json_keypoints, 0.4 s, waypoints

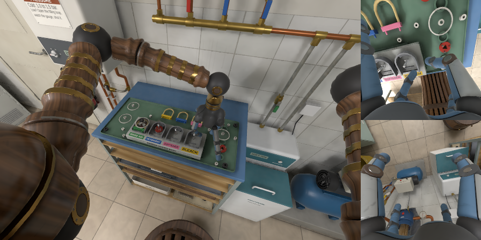R 517 -706 259, 0 0 -100, 84 54 0, 195, tips 0 -110 179, 109 0 179, 0 109 179, -109 0 179. L 568 44 116, 0 1 -100, 52 -85 -2, 38, tips 0 29 179, 146 0 158, 0 -29 179, -145 0 158. Base. Camera 113 23 709, 63 21 -75, 32 -95 0
{"right": {"points": [516.8, -706.1, 378.7, 426.0, -764.5, 258.9, 607.1, -647.8, 258.5], "thumb": [0.0, -109.6, 178.9], "index": [109.4, 0.0, 179.0], "middle": [0.0, 109.4, 179.0], "ring": [-109.4, 0.0, 179.0]}, "left": {"points": [568.6, 42.3, 236.1, 583.2, 19.3, 115.6, 552.9, 68.8, 116.5], "thumb": [0.0, 28.8, 178.6], "index": [145.6, 0.0, 157.9], "middle": [0.2, -28.8, 178.8], "ring": [-145.4, 0.0, 157.7]}, "base": [0.0, 0.0, 0.000]}

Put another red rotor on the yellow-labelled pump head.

{"right": {"points": [517.0, -705.5, 378.9, 426.1, -763.9, 259.2, 607.2, -647.2, 258.6]}, "left": {"points": [570.5, -44.7, 214.1, 590.2, -65.1, 93.9, 550.9, -22.5, 94.2], "thumb": [0.0, 28.8, 179.0], "index": [146.3, 0.0, 157.8], "middle": [0.3, -29.8, 178.7], "ring": [-145.6, 0.0, 157.6]}, "base": [-0.2, 0.5, 0.000]}
